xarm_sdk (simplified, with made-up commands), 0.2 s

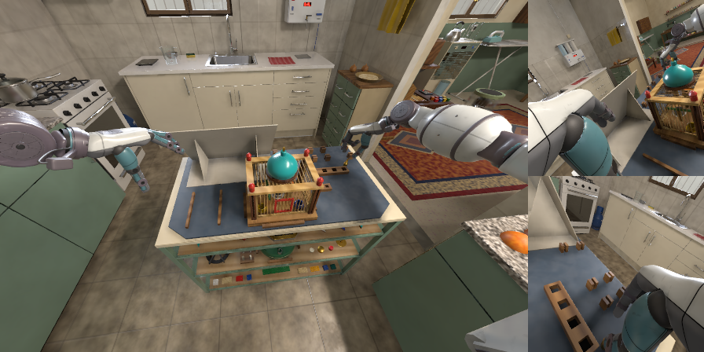R 764 -577 107, -7 15 -99, 92 40 0, 17, tips 22 32 153, 23 85 155, 8 55 93. L 646 181 279, 8 -28 -96, -72 65 -25, 119, tips 21 14 152, 30 -129 154, 5 -130 155. Base. Head -14 46. Camera 209 -19 628, 68 -16 -72, -24 -97 0
right.set_servo_cartesian([763.7, -576.6, 106.8, -179.8, -9.4, 113.3])
right.set_gripper_position(122)
right.move_thumb(21.5, 32.0, 153.1)
right.move_index(22.5, 84.6, 155.1)
right.move_middle(8.3, 54.6, 92.8)
left.set_servo_cartesian([645.8, 180.8, 278.7, -165.2, -8.5, -134.5])
left.set_gripper_position(850)
left.move_thumb(21.1, 14.1, 151.7)
left.move_index(29.8, -129.4, 153.6)
left.move_middle(5.4, -129.8, 154.8)
base.move(0.0, 0.0, 0.0)
head.move(-13.6, 45.7)

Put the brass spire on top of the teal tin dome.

right.set_servo_cartesian([767.4, -586.3, 77.6, -179.8, -8.9, 113.1])
right.set_gripper_position(124)
right.move_thumb(22.0, 32.3, 153.1)
right.move_index(22.5, 84.5, 155.1)
right.move_middle(8.2, 54.8, 92.6)
left.set_servo_cartesian([645.8, 181.0, 278.5, -165.2, -8.5, -134.5])
left.move_thumb(21.0, 13.4, 152.3)
left.move_index(29.7, -128.7, 153.6)
left.move_middle(5.3, -129.5, 154.7)
base.move(0.0, -0.1, 0.0)
